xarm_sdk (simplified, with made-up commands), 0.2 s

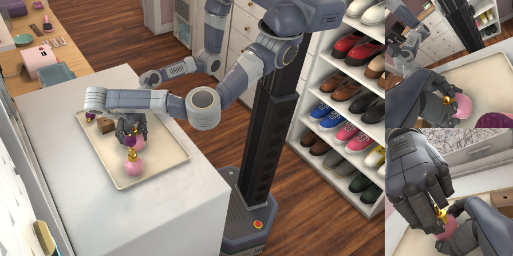R 512 124 36, -3 84 -54, 100 4 1, 50, tips 18 14 124, 23 80 125, 6 79 126, -10 44 56, -22 42 51. L 508 134 81, -1 0 -100, 82 57 0, 12, tips 19 -34 123, 23 -57 123, 6 -66 125, -10 -42 56, -22 -42 51. Base. Camera 623 983 936, -25 -67 -70, -95 32 3
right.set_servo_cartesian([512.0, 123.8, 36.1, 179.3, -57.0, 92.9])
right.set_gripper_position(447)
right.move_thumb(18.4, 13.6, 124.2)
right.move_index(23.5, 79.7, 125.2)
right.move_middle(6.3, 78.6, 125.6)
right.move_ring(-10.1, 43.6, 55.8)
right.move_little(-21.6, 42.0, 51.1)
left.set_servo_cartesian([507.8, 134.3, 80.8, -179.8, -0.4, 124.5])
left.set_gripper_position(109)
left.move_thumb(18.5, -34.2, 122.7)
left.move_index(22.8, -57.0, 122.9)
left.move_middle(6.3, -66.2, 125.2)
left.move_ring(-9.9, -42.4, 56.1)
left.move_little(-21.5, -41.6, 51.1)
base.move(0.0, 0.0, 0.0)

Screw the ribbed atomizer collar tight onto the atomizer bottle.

right.set_servo_cartesian([509.3, 127.3, 31.1, 179.6, -56.6, 93.4])
right.set_gripper_position(314)
right.move_thumb(13.4, 50.7, 114.2)
right.move_index(22.1, 60.3, 122.3)
right.move_middle(6.1, 60.4, 121.2)
right.move_ring(-10.4, 42.9, 55.8)
right.move_little(-21.6, 41.5, 50.7)
left.set_servo_cartesian([509.7, 133.0, 80.1, -180.0, -0.2, 124.5])
left.set_gripper_position(0)
left.move_thumb(15.5, -36.2, 121.7)
left.move_index(22.6, -56.4, 122.7)
left.move_middle(6.3, -63.2, 124.2)
left.move_ring(-10.5, -42.0, 56.6)
left.move_little(-21.1, -41.6, 51.1)
